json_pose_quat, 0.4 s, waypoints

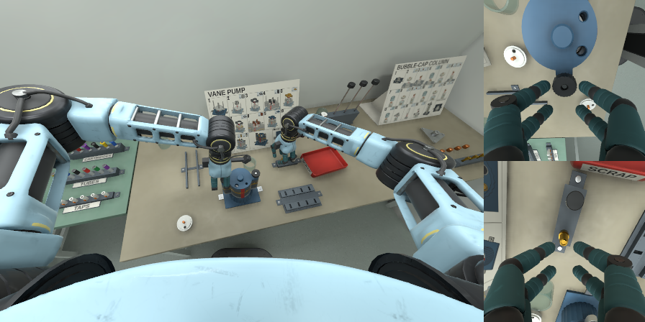R 527 -174 854, 0 0 -100, -89 -45 0, 22, tips 18 -19 131, 19 19 131, -19 19 131, -19 -20 131. L 372 77 948, -2 14 -99, -99 -16 0, 36, tips 18 26 131, 19 -26 131, -19 -24 130, -19 24 130. Base. Head 0 57. Camera 124 -1 1447, 54 0 -84, 0 -100 0
{"right": {"position": [0.527, -0.174, 0.854], "rotation": [0.001, -0.852, 0.523, 0.002], "gripper": 0.022, "thumb": [0.018, -0.019, 0.131], "index": [0.019, 0.019, 0.131], "middle": [-0.019, 0.019, 0.131], "ring": [-0.019, -0.020, 0.131]}, "left": {"position": [0.372, 0.077, 0.948], "rotation": [0.045, -0.759, 0.647, 0.053], "gripper": 0.036, "thumb": [0.018, 0.026, 0.131], "index": [0.019, -0.026, 0.131], "middle": [-0.019, -0.024, 0.130], "ring": [-0.019, 0.024, 0.130]}, "base": [0.000, 0.000, 0.000], "head": [-0.001, 0.995]}

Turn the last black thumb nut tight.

{"right": {"rotation": [-0.001, -0.850, 0.526, 0.000], "thumb": [0.018, -0.019, 0.132], "middle": [-0.019, 0.020, 0.131]}, "left": {"position": [0.359, 0.069, 0.947], "rotation": [0.016, -0.968, 0.243, 0.067], "gripper": 0.035, "index": [0.019, -0.025, 0.131], "middle": [-0.019, -0.025, 0.131], "ring": [-0.019, 0.025, 0.131]}, "base": [0.000, 0.001, 0.000], "head": [-0.003, 0.996]}
